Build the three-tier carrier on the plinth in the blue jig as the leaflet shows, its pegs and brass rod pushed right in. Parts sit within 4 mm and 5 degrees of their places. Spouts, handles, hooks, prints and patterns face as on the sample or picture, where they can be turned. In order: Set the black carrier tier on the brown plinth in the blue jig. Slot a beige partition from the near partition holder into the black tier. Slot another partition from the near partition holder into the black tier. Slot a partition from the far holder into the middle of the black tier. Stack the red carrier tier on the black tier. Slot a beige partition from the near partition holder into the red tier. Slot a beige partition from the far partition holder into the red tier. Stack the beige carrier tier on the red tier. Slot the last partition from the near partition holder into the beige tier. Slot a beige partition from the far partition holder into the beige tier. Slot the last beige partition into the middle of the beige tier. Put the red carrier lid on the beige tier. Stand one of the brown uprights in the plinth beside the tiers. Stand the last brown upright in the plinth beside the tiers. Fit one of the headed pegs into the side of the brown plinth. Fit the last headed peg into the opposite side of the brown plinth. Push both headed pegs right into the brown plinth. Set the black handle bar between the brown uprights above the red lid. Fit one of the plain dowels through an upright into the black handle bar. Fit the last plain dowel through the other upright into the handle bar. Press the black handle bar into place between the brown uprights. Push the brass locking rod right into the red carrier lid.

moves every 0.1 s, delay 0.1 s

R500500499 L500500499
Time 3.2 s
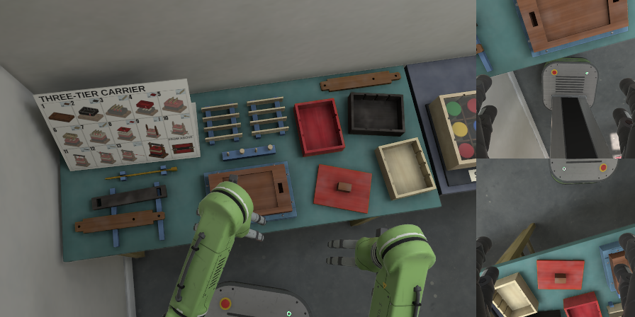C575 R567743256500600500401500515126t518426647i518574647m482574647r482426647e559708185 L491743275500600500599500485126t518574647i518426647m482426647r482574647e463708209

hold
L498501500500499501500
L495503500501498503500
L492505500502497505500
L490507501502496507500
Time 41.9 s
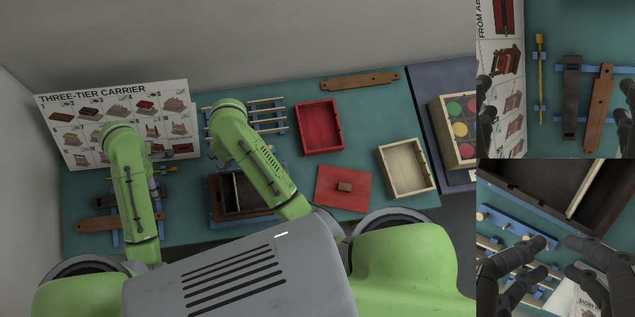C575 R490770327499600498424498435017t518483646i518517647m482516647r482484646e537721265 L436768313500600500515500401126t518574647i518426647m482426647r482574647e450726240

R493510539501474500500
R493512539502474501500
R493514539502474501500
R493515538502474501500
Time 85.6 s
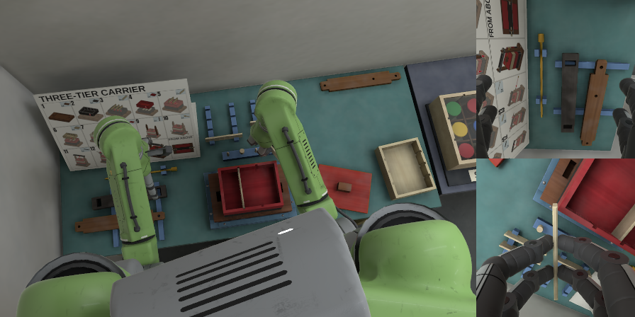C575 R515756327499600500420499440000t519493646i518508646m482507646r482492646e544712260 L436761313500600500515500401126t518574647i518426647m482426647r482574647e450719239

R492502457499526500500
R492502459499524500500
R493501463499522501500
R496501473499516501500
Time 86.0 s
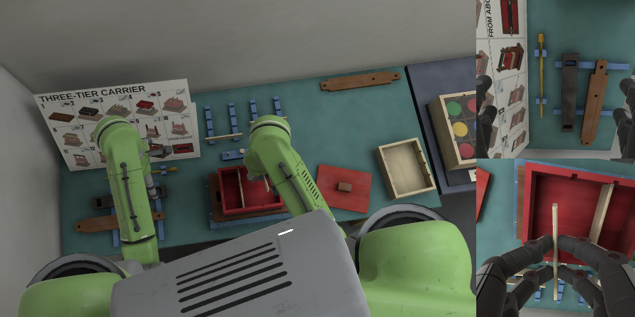C575 R511757309499600501403499474000t519493646i518508646m482507646r482492646e551710246 L436761313500600500515500401126t518574647i518426647m482426647r482574647e450719240

R497501483499510500500
R499500492
hold
R500500500499500501500
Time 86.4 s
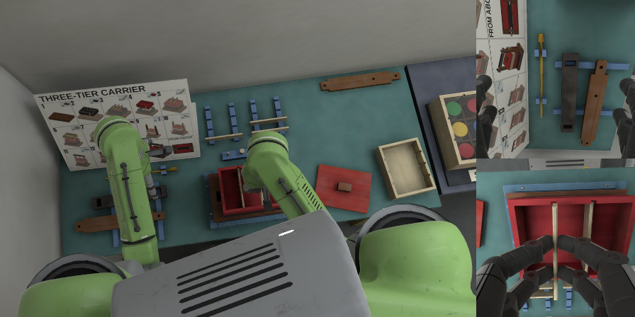C575 R510757303498600500401498487000t519493646i518508646m482507646r482492646e555708241 L436761313500600500515500401126t518574647i518426647m482426647r482574647e450719240

hold
hold
R500502499500499500500
R500505499
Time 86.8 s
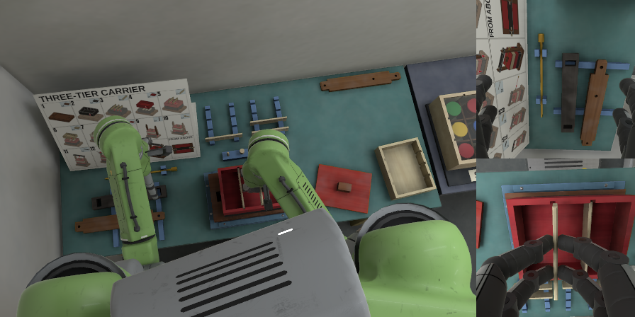C575 R510757303498600500401497487000t519493646i518508646m482507646r482492646e555708241 L436761313500600500515500401126t518574647i518426647m482426647r482574647e450719240

R501507499501499500500
R501509499501499500500
R500512499500499500500
R500515499
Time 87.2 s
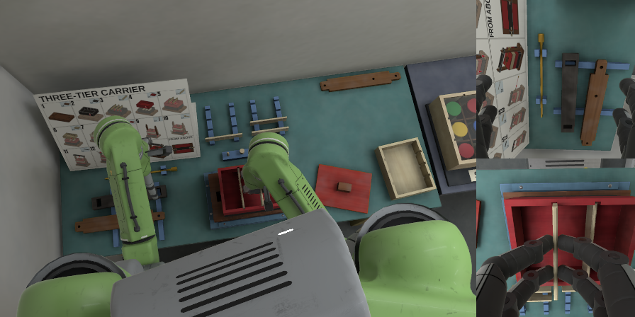C575 R510761303498600500401498485000t519493646i518508646m482507646r482492646e555709241 L436761313500600500515500401126t518574647i518426647m482426647r482574647e450719240

R500517499
R500517499
R500512499
R500508499
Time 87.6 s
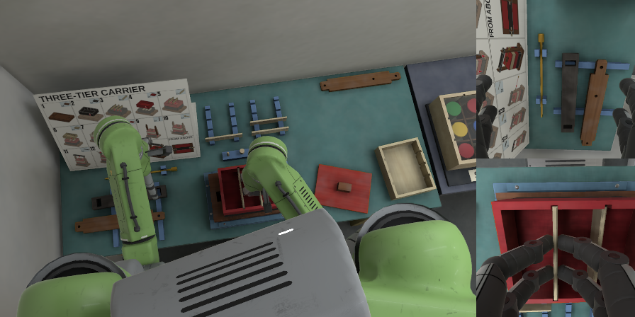C575 R510768303498600500401498485000t519493646i518508646m482507646r482492646e555712241 L436761313500600500515500401126t518574647i518426647m482426647r482574647e450719240

R500504499
hold
hold
Rt500506498i500492497m500493497r500507497
R501499499t501500500i500499500m500499500r500501500
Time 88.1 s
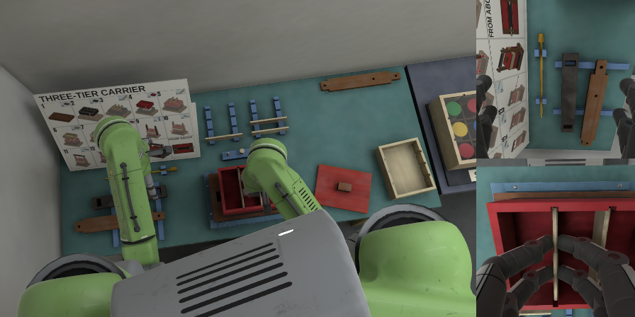C575 R510769303498600500401498485000t519493646i518508646m482507646r482492646e556712240 L436761313500600500515500401126t518574647i518426647m482426647r482574647e450719240

Rt500499500i500501500m500501500r500499500
R500499499t500498500i500501500m500501500r500499500
R500493499t500498499i500502499m500502499r500498499
R500485500t500498499i500503499m500503499r500498499
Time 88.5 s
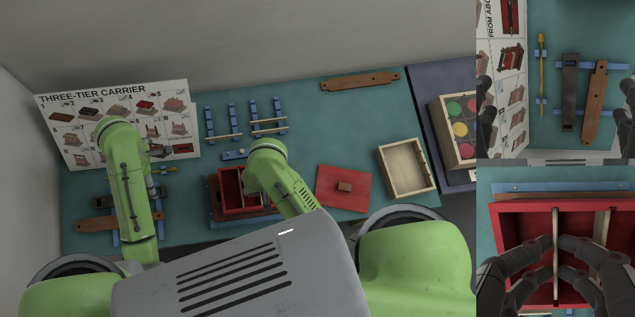C575 R510769303498600500401498485003t519490647i518510647m482509647r482490646e556712240 L436761313500600500515500401126t518574647i518426647m482426647r482574647e450719240

R500472500t500497500i500504500m500504500r500496500
R502462501
R510465513t500492500i500507500m500508500r500492500
R519476528t500487500i500512500m500512500r500487500
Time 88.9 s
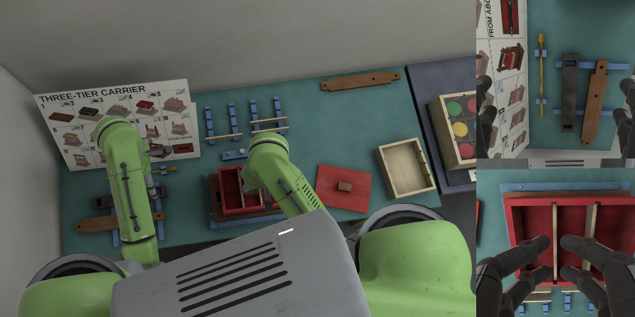C575 R510758303497600500401498485010t519487647i518513647m482513646r482487646e555708241 L436761313500600500515500401126t518574647i518426647m482426647r482574647e450719240

R525489538500499500500t500484500i500516500m500516500r500483500
R529498543t500483500i500518500m500518501r500482501
R530502545500499499500t500483500i500519500m500519500r500481500e487508530
R530502545t500482500i500519500m500519500r500481500
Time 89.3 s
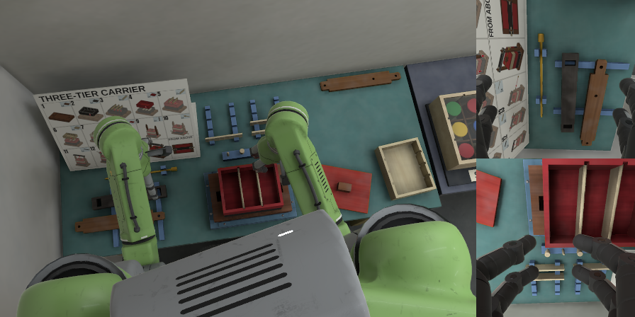C575 R520752318497600500401497484043t519470647i518529647m482528647r482470646e549707249 L436761312500600500515500401126t518574647i518426647m482426647r482574647e450719240

R531503543501499499500t500482500i500519500m500519500r500481500
R534504540t500482500i500518500m500519500r500481500
R540506532501499499500t500484500i500518500m500519500r500482500
R545509522501499499500t499483500i500518500m500518500r500482500
